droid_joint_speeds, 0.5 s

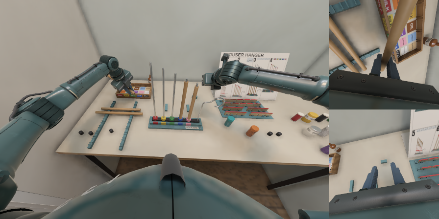R joints 92 45 -97 100 47 -59 -114, 626 -198 968, 74 3 -67, 4 -100 0, 35. L joints 69 32 -59 63 66 -78 82, 649 242 886, 31 -16 -94, 79 -51 34, 15. Torso joints 358. Base. Head 3 46. Camera 109 5 1288, 70 3 -72, 5 -100 0

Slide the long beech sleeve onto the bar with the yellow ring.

[0.01, 0.00, 0.00, 0.02, -0.01, -0.02, 0.01, 0.68, -0.01, 0.02, 0.01, 0.02, 0.00, 0.00, 0.00, 1.00, 0.000, -0.027, 0.024, 0.002, 0.00, 0.00]
